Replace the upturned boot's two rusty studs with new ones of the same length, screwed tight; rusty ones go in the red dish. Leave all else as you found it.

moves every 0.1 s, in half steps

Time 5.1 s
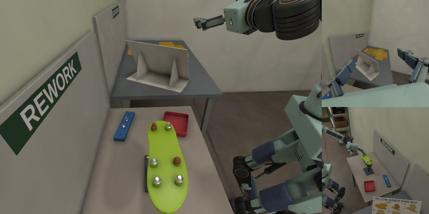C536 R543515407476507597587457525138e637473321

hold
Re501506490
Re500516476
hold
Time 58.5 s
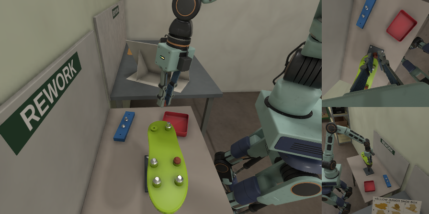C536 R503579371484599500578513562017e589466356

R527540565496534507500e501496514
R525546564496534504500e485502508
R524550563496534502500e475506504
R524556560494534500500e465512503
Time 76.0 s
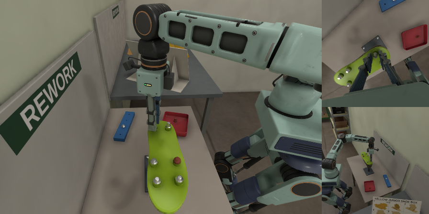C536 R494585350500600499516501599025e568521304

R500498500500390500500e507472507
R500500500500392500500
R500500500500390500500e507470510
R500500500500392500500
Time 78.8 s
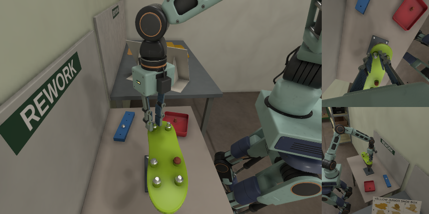C536 R495586350501600500576499565025e572478342

R500500500500500500485
hold
hold
hold
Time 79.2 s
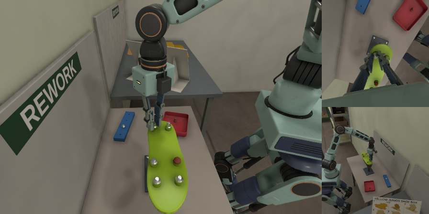C536 R495586350501600500575499566018e572478342

hold
hold
hold
R500500500500530500500
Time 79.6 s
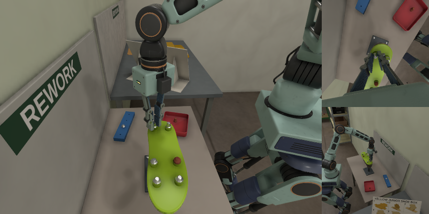C536 R495586350501600500575499566017e572478342

R500500500500574500500e503510476
R500500500500600500500
R500500500500608500500e503520465
R500500500500610500500
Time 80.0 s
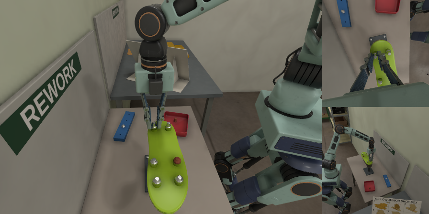C536 R495586350501600499600499504017e573481336

R499500499500610500500e503524462
R499500499500608500500
R499500499500610500500e501526460
R499500499500610500500
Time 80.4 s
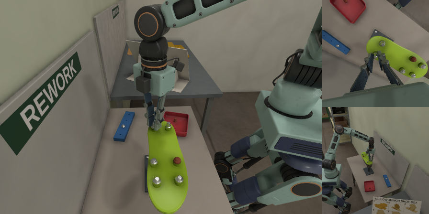C536 R495586350501600499570499428017e573486328

R499500499500610500500e500532462
R499500499500610500500
R499500499500610500500e497534465
R499500499500610500500
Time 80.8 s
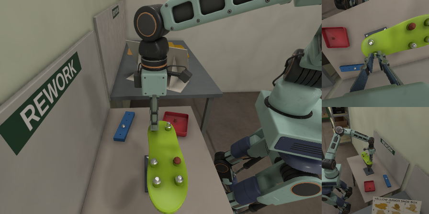C536 R495586350501600499494499400017e573493320

R497500500500610500500e496538469
R499500501500610500500
R499500501500610500500e496538472
R499500501500610500500
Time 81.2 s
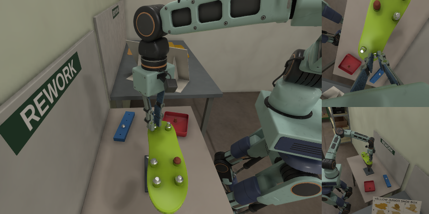C536 R494586350501600499421500438017e572501313

R499500501500608500500e495536476
R499500501500608500500
R499500501500610500500e494536480
R500500500500608500500
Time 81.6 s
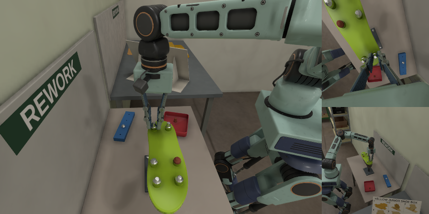C536 R494586350500600498401500517017e571509309

R500500500501608499500e494536483
R500500500500610500500
R500500500500610500500e494532489
R500500500500610500500
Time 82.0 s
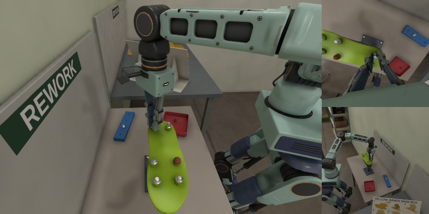C536 R494586350500600499446501584017e569516306

R500500500500610500500e493532490
R500500500499608499500
R500500500499608499500e491528495
R500500500500580500500
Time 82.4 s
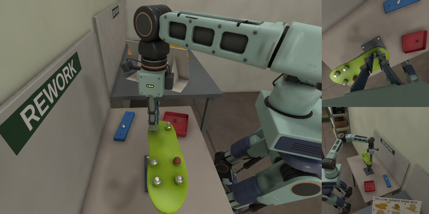C536 R494586350500600499526501597017e568522304

R500500500500536500500
hold
hold
R501500499500500500510
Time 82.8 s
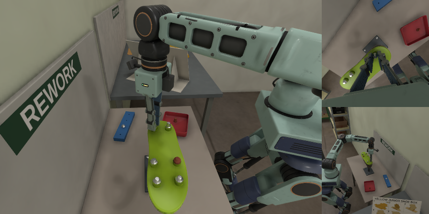C536 R494586350500600499541501591017e568524304

R501500499500500500507
R500500500
hold
R500500500499490499500
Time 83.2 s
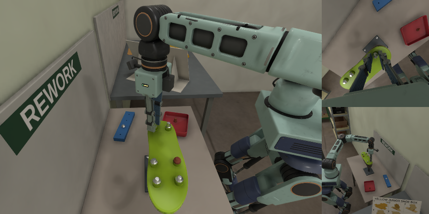C536 R494586350500600499541501591025e568523304

R500500500500450500500e500490503
R499500501500410500500
R500500500500392500500e507474507
R500500500500392500500
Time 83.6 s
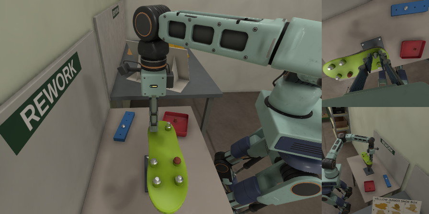C536 R494586350500600499485501599025e568519305

R500500500500390500500e507474507
R500498500500388500500
R500500500500390500500e509468511
R500500500500390500500
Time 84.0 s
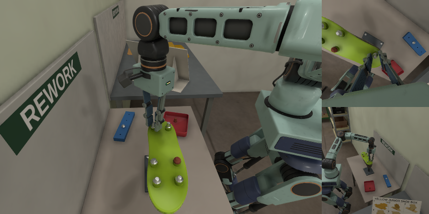C536 R494586350500600499417501556025e570513307

R500500500500390500500e508468512
R500498500500390500500
R500500500500390500500e508468515
R500500500500390500500
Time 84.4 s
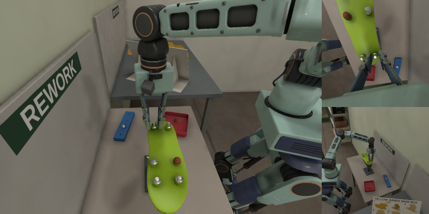C536 R494586350501600499403500475025e571505311

R500500500500392500500e508466521
R500498500499392501500
R501500501500392500500e505466524
R501500501500390500500
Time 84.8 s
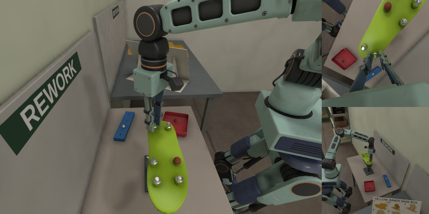C536 R494586350501600499453499412025e572497316

R499500499500390500500e504468528
R499498501500392500500
R500500500500392500500e504468531
R500500500500390500500
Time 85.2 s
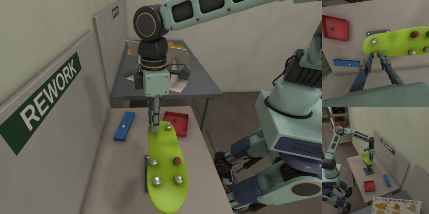C536 R494586350501600499534499406025e573490323

R500500500500390500500e503470532
R500498500499390501500
R500500500500392500500e503474535
R500500500501392501500
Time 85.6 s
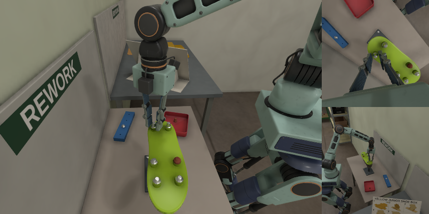C536 R495586350501600499593499462025e573483331

R500500500500390500500e501478534
R501498501500392500500
R499500499500390500500e498482534
R500500500500402500500
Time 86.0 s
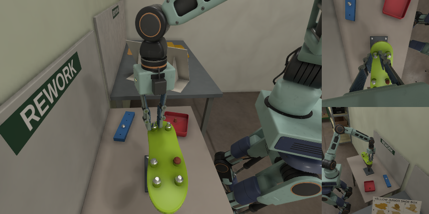C536 R495586350501600499594499534025e572479339

R500500500500442500500
hold
hold
R500500500500500500485
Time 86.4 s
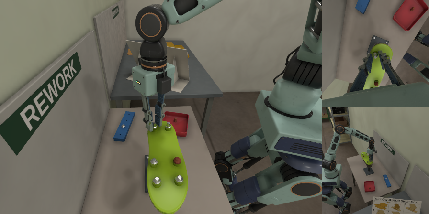C536 R495586350501600500575500566025e572478342

hold
hold
hold
hold
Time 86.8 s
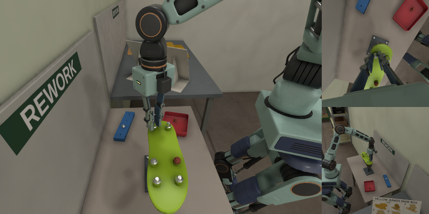C536 R495586350501600500575500566018e572478342

hold
R500500500500512500500
R500500500500552500500e501510479
R500500500500590500500
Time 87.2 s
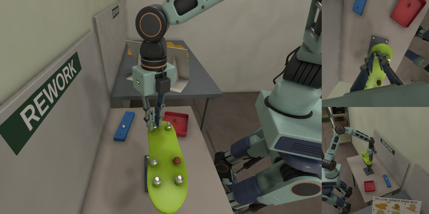C536 R495586350501600499586499552017e572479340

R500500500500606500500e503518462
R500502500500610500500
R500502500500610500500e503524462
R500500500500608500500
